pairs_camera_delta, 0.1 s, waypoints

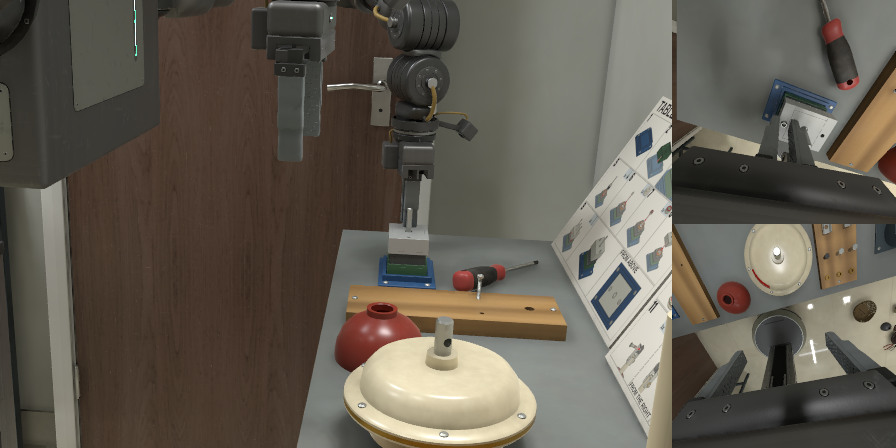R -33 -83 801, -4 96 29, -11 28 -95, 110. L 110 -11 1305, -4 96 29, 6 29 -95, 14. Base. Camera 444, 4 -96 -29

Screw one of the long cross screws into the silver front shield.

R: position x=+0 y=+0 z=+0 | L: position x=+0 y=+0 z=+0 rotation rx=+0.1 ry=-3.3 rz=-1.0 | base forward=+0 left=+0 turn_left=+0.0
